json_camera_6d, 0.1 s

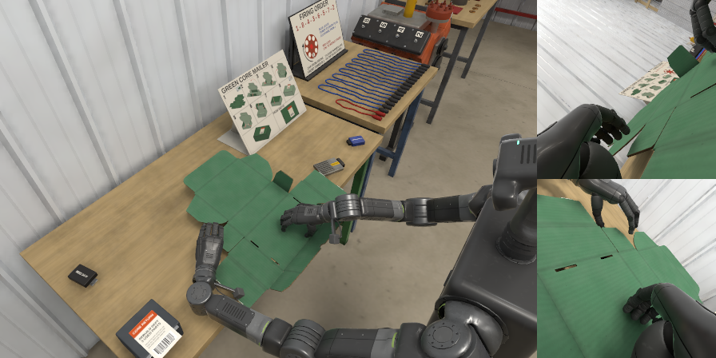R 92 174 1203, -20 57 80, -95 -31 -2, 63, tips 15 8 125, 21 87 125, 4 85 125, -12 85 122, -28 87 110. L -170 194 1148, -14 -14 98, -22 97 11, 64, tips 15 -7 124, 21 -86 125, 4 -87 125, -12 -87 122, -28 -89 109. Base. Camera 1796, 0 -71 -71
{"right": {"position": [0.092, 0.174, 1.203], "rotation": [-0.235, 0.764, -0.600, -0.952, -0.306, -0.016], "gripper": 0.063, "thumb": [0.015, 0.008, 0.125], "index": [0.021, 0.087, 0.125], "middle": [0.004, 0.085, 0.125], "ring": [-0.012, 0.085, 0.122], "little": [-0.028, 0.087, 0.110]}, "left": {"position": [-0.170, 0.194, 1.148], "rotation": [0.964, 0.203, 0.170, -0.223, 0.968, 0.111], "gripper": 0.064, "thumb": [0.015, -0.007, 0.124], "index": [0.021, -0.086, 0.125], "middle": [0.004, -0.087, 0.125], "ring": [-0.012, -0.087, 0.122], "little": [-0.028, -0.089, 0.109]}, "base": [0.000, 0.000, 0.000]}

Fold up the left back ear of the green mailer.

{"right": {"position": [0.093, 0.182, 1.213], "rotation": [-0.235, 0.765, -0.599, -0.953, -0.302, -0.012], "gripper": 0.064, "thumb": [0.015, 0.008, 0.124], "index": [0.021, 0.086, 0.125], "middle": [0.005, 0.087, 0.126], "ring": [-0.012, 0.086, 0.122], "little": [-0.028, 0.090, 0.109]}, "left": {"position": [-0.162, 0.186, 1.157], "rotation": [0.965, 0.203, 0.169, -0.223, 0.969, 0.110], "gripper": 0.065, "thumb": [0.015, -0.007, 0.124], "index": [0.021, -0.087, 0.125], "middle": [0.004, -0.087, 0.125], "ring": [-0.012, -0.087, 0.122], "little": [-0.028, -0.088, 0.109]}, "base": [0.000, 0.000, 0.000]}
